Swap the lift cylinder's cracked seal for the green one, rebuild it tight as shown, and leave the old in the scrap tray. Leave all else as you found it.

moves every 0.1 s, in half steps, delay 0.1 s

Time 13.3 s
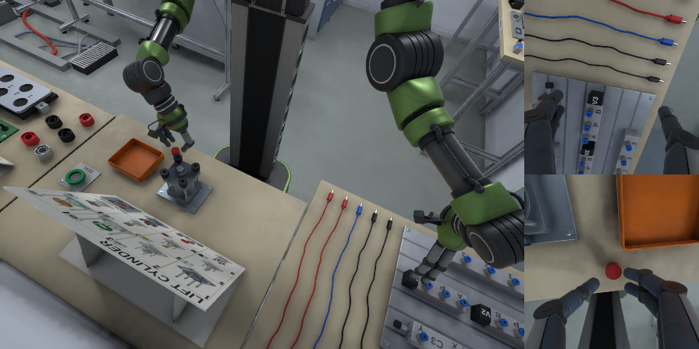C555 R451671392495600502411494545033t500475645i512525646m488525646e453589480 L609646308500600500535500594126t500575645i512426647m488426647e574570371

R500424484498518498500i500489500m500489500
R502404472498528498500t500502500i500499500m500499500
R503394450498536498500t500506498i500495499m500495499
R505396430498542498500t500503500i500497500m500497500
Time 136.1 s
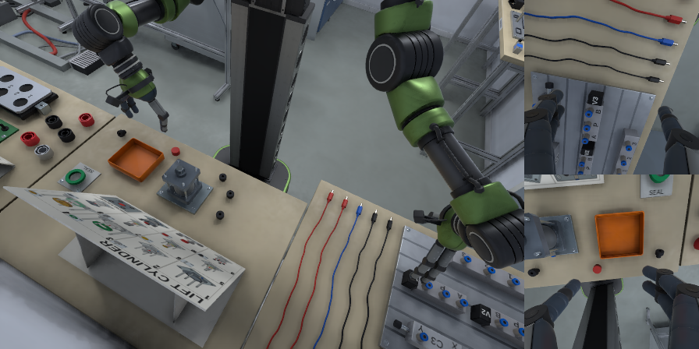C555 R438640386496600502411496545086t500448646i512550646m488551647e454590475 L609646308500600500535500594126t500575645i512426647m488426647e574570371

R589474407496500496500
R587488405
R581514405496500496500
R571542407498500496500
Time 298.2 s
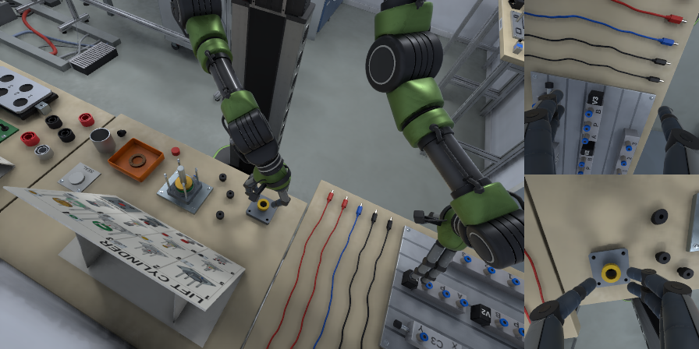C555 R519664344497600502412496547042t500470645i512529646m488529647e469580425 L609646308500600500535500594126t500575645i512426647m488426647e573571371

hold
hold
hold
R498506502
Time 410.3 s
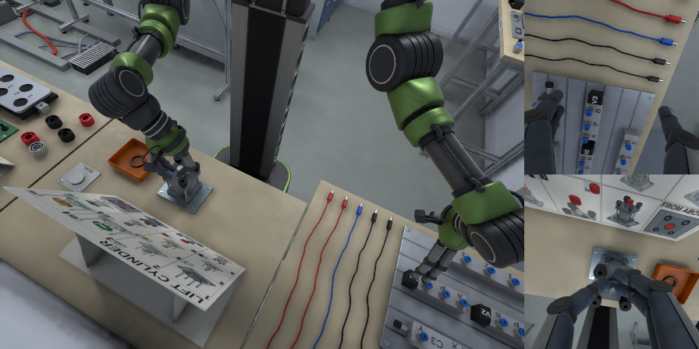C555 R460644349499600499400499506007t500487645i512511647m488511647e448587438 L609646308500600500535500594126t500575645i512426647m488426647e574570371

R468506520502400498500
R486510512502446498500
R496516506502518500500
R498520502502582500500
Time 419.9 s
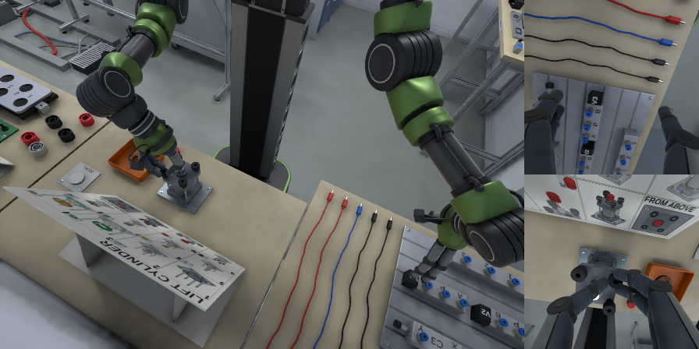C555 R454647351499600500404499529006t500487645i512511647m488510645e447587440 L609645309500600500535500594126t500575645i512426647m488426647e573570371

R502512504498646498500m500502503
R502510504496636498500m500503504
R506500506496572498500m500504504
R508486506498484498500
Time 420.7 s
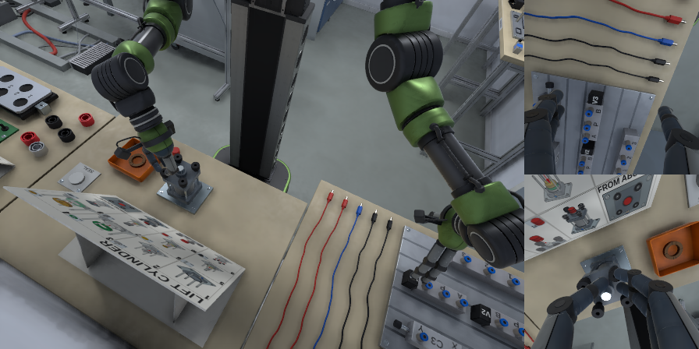C555 R454645351499600501420499560008t500487645i512512647m488514649e448589449 L609646308500600500535500594126t500575645i512426647m488426647e574570371

R498498504500348498500m500498498
R498506504500348498500
R500514502502402496500
R502522502502496498500
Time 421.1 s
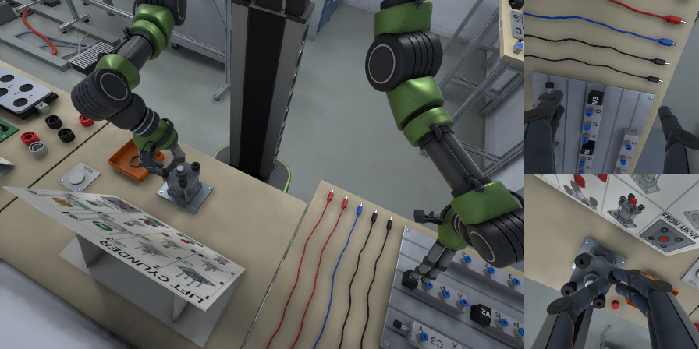C555 R454645352499600499403499476007t500487645i512511647m488512647e447586436 L609645308500600500535500594126t500575645i512426647m488426647e573570371

R500520502502584498500
R500514504500630500500
R500514506500646498500
R500512506500650498500m500500502
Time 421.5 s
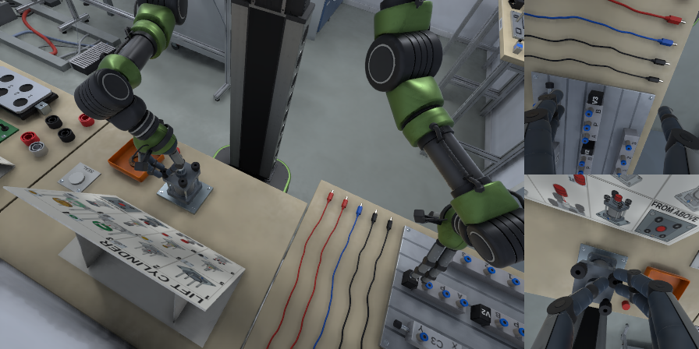C555 R454647351499600500402499518007t500487645i512511647m488511645e447587438 L609645309500600500535500594126t500575645i512426647m488426647e573570371

R500512504498648498500m500501503
R502510504498642498500
R504506504496610498500m500503504
R506492504496528498500m500504504
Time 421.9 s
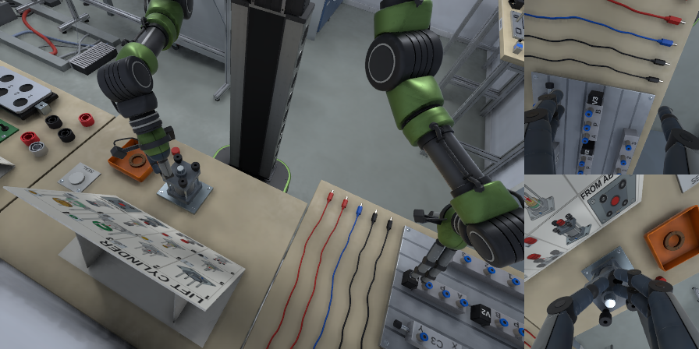C555 R453647351499600502449498586006t500487645i512512647m488508644e449589450 L609645309500600500535500594126t500575645i512426647m488426647e573570371

R508480506498446498500m500505504
R508480506500386498500m500507504
R506484504498362498500i500496498m500504501
R502492504498352498500i500499500m500500499
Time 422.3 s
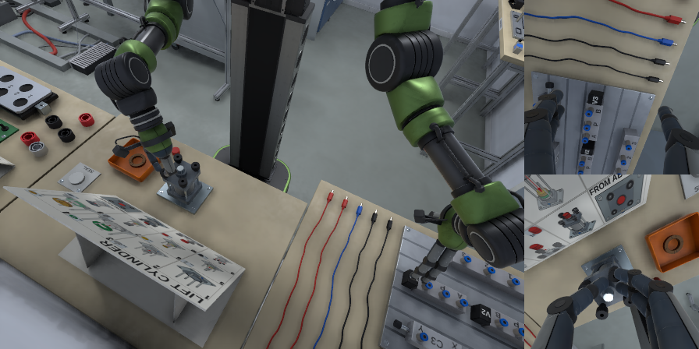C555 R454645351499600501427498568008t500487645i512512647m488513649e449590450 L609646308500600500535500594126t500575645i512426647m488426647e574570371

R500496504500350498500m500498498
R498502504500348498500
R498506504502356498500
R500506504502398496500
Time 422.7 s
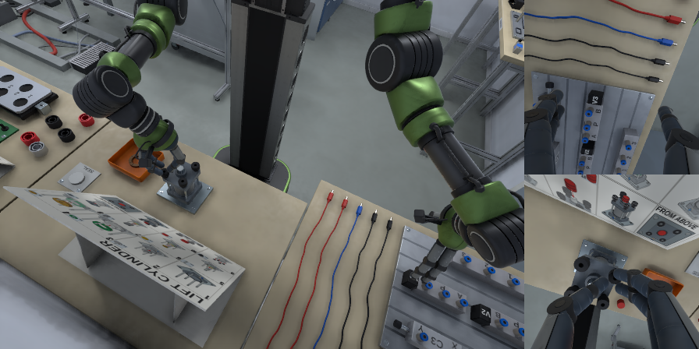C555 R454645352499600499401499487007t500487645i512511647m488512647e447587438 L609645308500600500535500594126t500575645i512426647m488426647e573570371

hold
R500500504502482498500
hold
R498498504
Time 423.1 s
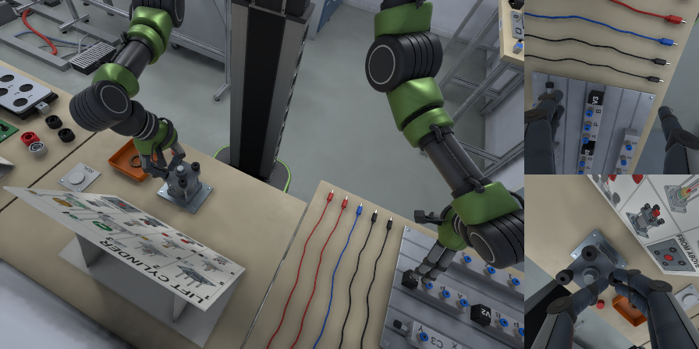C555 R455646352500600500411500454007t500487645i512511647m488511647e446584430 L609646308500600500535500594126t500575645i512426647m488426647e573570371

hold
R498504502500526502500
R500516500500574502500
R500520500500618502500
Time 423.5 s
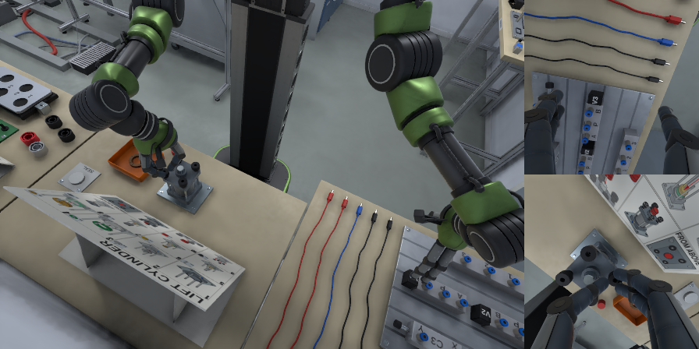C555 R454646352500600500408500461007t500487645i512511647m488511647e446584430 L609646308500600500535500594126t500575645i512426647m488426647e573570371

R500516502498640500500
R500514504498648498500
R502512506498650498500
R502512506498648498500m500501502
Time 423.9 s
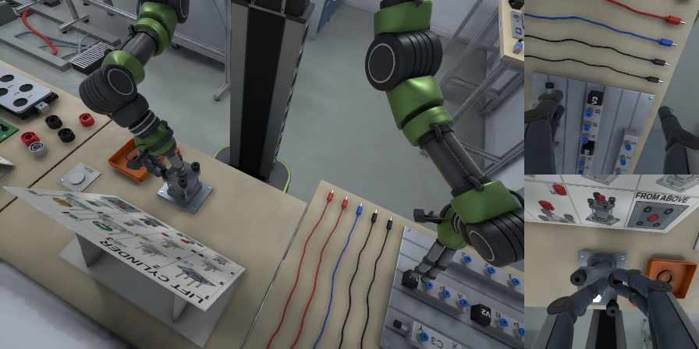C555 R454647351498600501408498540006t500487645i512511647m488511645e447588442 L609645309500600500535500594126t500575645i512426647m488426647e573570371

R502512506498642498500m500502503
R504506506496608496500
R506492506496526498500m500504504
R508480508498444498500i500498499
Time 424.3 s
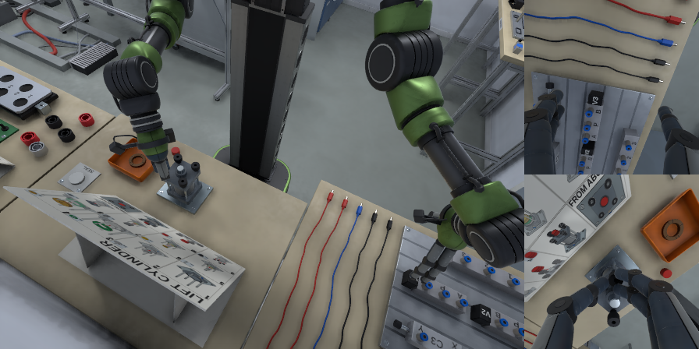C555 R453647351500600501460499592006t500487645i512513648m488508645e449590452 L609645308500600500535500594126t500575645i512426647m488426647e573570371

R508480506500386500500m500506504
R506484504498360498500i500496498m500503501
R502492504500352498500i500499500m500499499
R500496504500348498500m500498498
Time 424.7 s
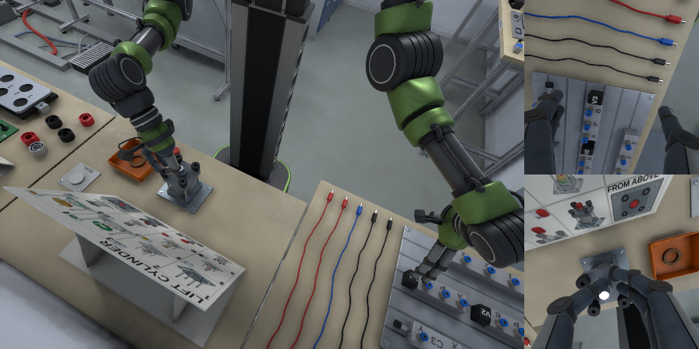C555 R455645352499600501414498551008t500487645i512511646m488513649e448589448 L609646308500600500535500594126t500575645i512426647m488426647e574570371

R498502504500348498500
R500510504502364496500
R502518504502448496500
R502522502502542498500
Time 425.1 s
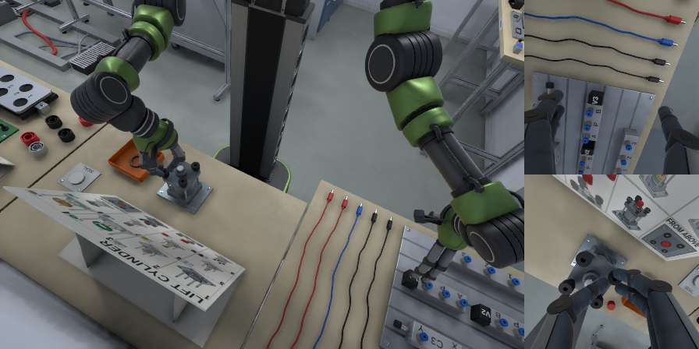C555 R454646352499600499404499471007t500487645i512511647m488511647e447586434 L609645308500600500535500594126t500575645i512426647m488426647e573570371

R500518502500612500500
R498514504500640500500
R500514504500650498500
R500512504500650498500m500501502
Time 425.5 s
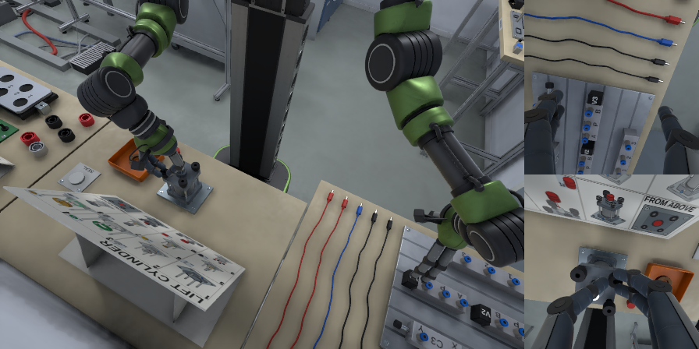C555 R454647351498600500404498529006t500487645i512511647m488510645e447587440 L609645309500600500535500594126t500575645i512426647m488426647e573570371

R502512504498646498500m500502503
R502510506496636498500m500503503
R506500506496570498500m500504504
R508486506496484498500i500500499
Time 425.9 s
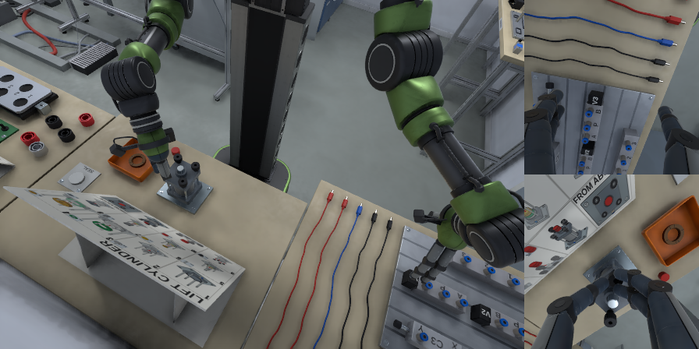C555 R453647351499600502457498590006t500487645i512512647m488509645e449590451 L609645308500600500535500594126t500575645i512426647m488426647e573570371

R510478508500410498500m500506504
R508480506500370498500i500497498m500506503
R504488504498354498500m500501500
R500494502498350498500i500499500m500499498
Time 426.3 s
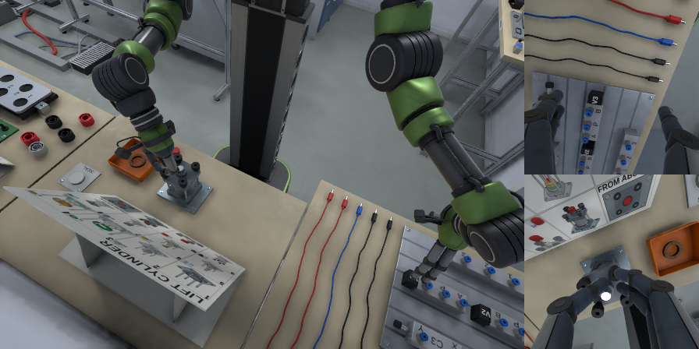C555 R454645352499600501420498560008t500487645i512512646m488514649e448589449 L609646308500600500535500594126t500575645i512426647m488426647e574570371

R498500504500350498500m500498498
R498506504502348498500
R500512504502402496500
R502520502502496496500
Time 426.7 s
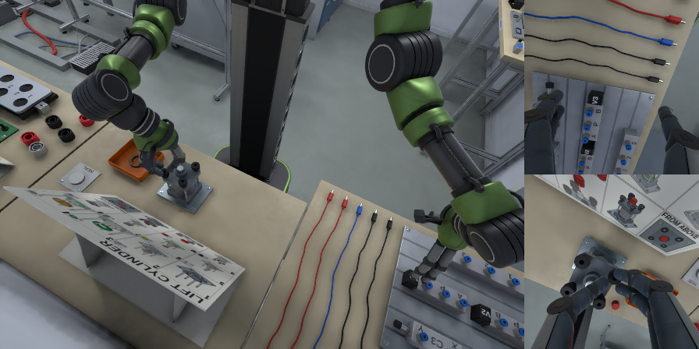C555 R454646352498600499403498477007t500487645i512512646m488512647e447586436 L609645308500600500535500594126t500575645i512426647m488426647e573570371

R500520502502584498500
R500516502500630500500
R500514506500646500500
R500514506500650498500
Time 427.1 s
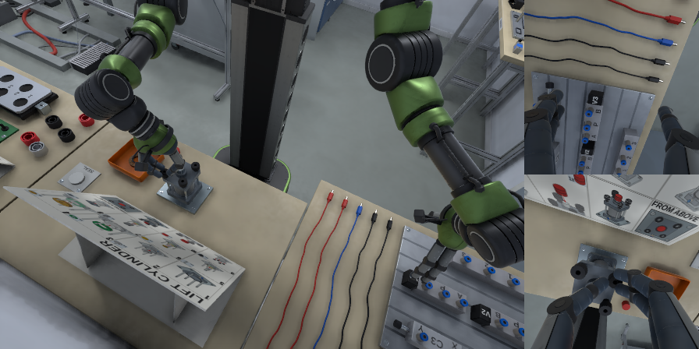C555 R454647351498600500402498518007t500487645i512511646m488511645e447587438 L609645309500600500535500594126t500575645i512426647m488426647e573570371

R500512504498648498500m500501502
R502510504498642498500m500502503
R504506504496610498500m500503504
R506492506496528498500
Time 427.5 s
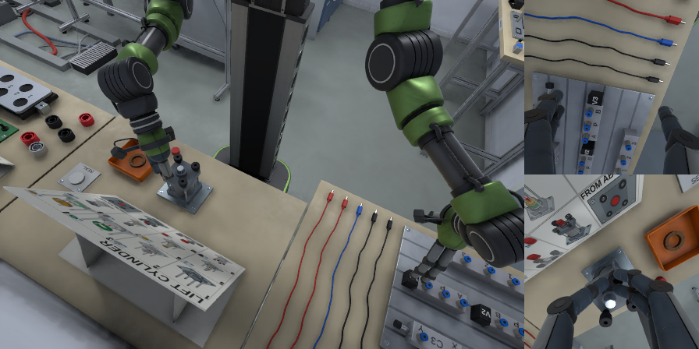C555 R453647351499600502449498586006t500487645i512512647m488509644e449589450 L609645308500600500535500594126t500575645i512426647m488426647e573570371

R510480508498444498500i500499500m500504504
R510480508500386498500
R506484504498362498500i500497499
R502492504498352498500m500499499
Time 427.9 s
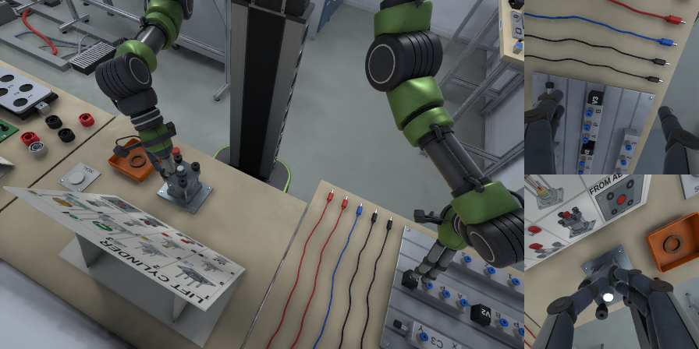C555 R454645352499600501427498568008t500487645i512512647m488513649e449590450 L609646308500600500535500594126t500575645i512426647m488426647e574570371

R500496504500350498500m500499498
R498502504500348498500m500499498
R498508504502366498500i500501500
R500518502502448496500
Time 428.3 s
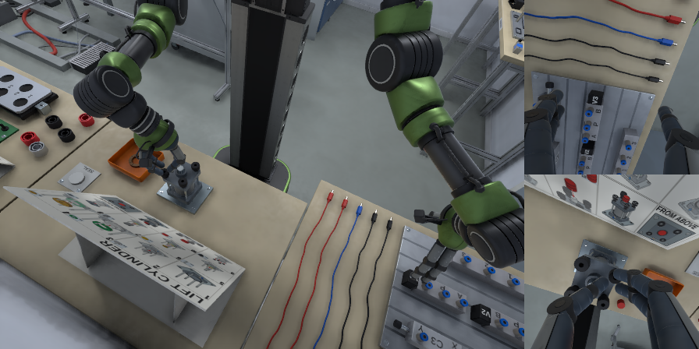C555 R454645352499600499401498487007t500487645i512511646m488512647e447587438 L609645308500600500535500594126t500575645i512426647m488426647e573570371

R500522502502542498500
R498518502502612500500
R500514504500642500500
R500512506500650498500m500500502
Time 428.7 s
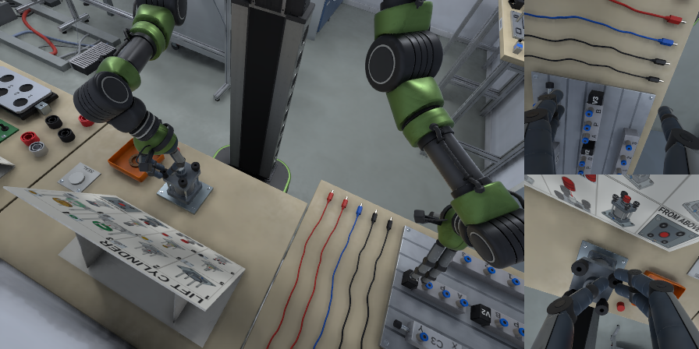C555 R454647351498600500400498507007t500487645i512512647m488511645e447586437 L609645308500600500535500594126t500575645i512426647m488426647e573570371

R502512506498650498500i500499500
R502512506498646498500m500501503
R504510506498636498500
R506500506496572496500
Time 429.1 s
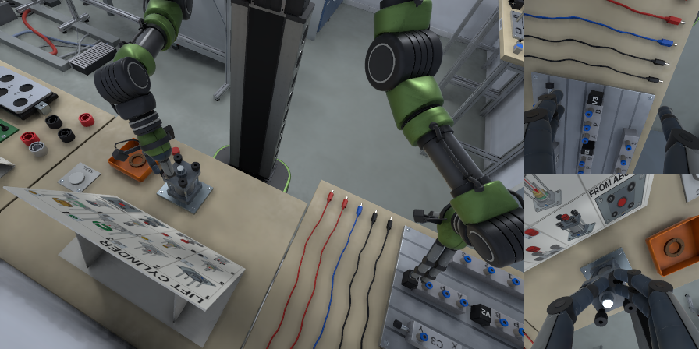C555 R453647351498600502441498581006t500487645i512511647m488511645e449589449 L609645309500600500535500594126t500575645i512426647m488426647e573570371

R508486506496484496500m500502503
R510480508498410498500m500502503
R510480506500372498500m500503503
R506486504498356500500m500501500
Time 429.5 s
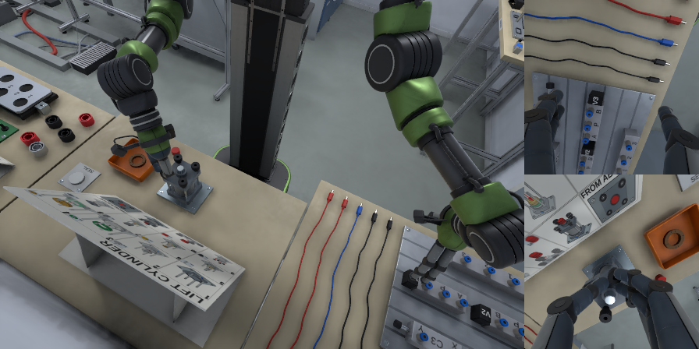C555 R454646351499600501434499575007t500487645i512512647m488512648e449590452 L609645308500600500535500594126t500575645i512426647m488426647e573570371

R502492504498350498500m500499498
R500500504500348498500
R498506504502348496500
R500508504502376496500
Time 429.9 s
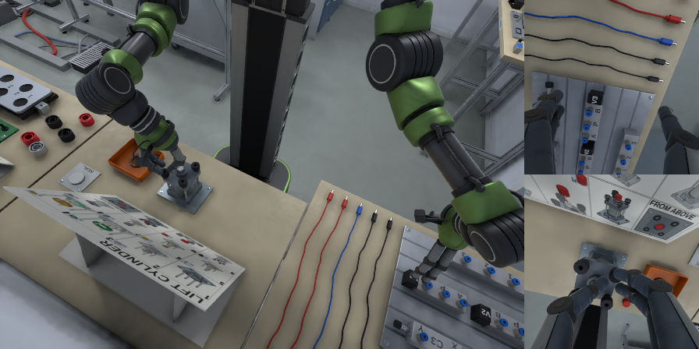C555 R454645352498600499400498497007t500487645i512511647m488511647e447587440 L609645309500600500535500594126t500575645i512426647m488426647e574570371

R500504504502424498500
hold
R500498504502490500500
hold
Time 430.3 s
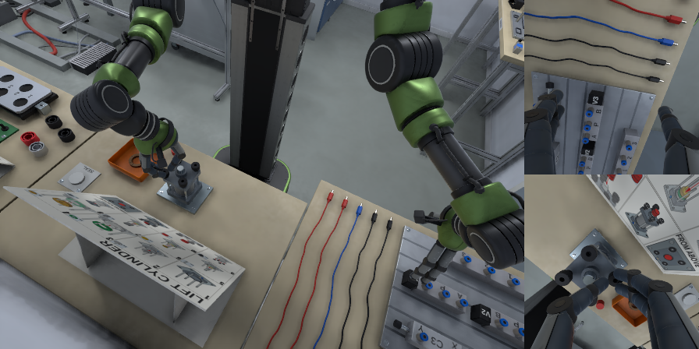C555 R454646352500600500411500455007t500487645i512511647m488511647e447584431 L609646308500600500535500594126t500575645i512426647m488426647e573570371

R498498502
R498500502500508500500
R498510500500550500500
R498520500500598500500
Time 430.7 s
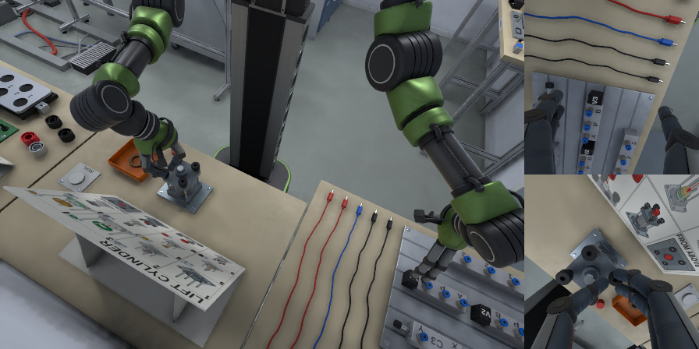C555 R454646352500600500410500457007t500487645i512511647m488511647e447584430 L609646308500600500535500594126t500575645i512426647m488426647e573570371

R498518500500632500500
R500514504498646500500
R502512506498650498500m500501502
R502512508498650498500
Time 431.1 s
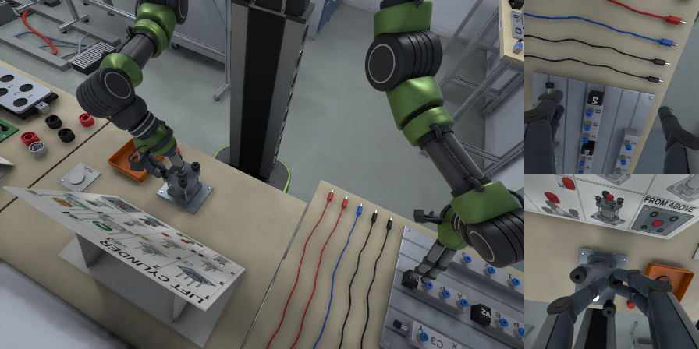C555 R454647351498600501404498530006t500487645i512511647m488511645e447587440 L609645309500600500535500594126t500575645i512426647m488426647e573570371

R502510506498644498500
R502510504498634498500m500502503
R506500506496570498500i500501500
R510486508496484498500m500502503
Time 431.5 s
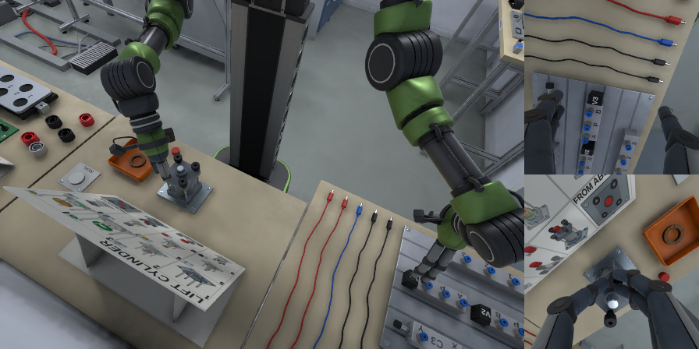C555 R453647350499600502457498590006t500487645i512510646m488511645e449590451 L609645308500600500535500594126t500575645i512426647m488426647e573570371

R512480510498410498500m500501503
R510482508500370500500
R504488504498354498500m500499499
R500494502500348498500
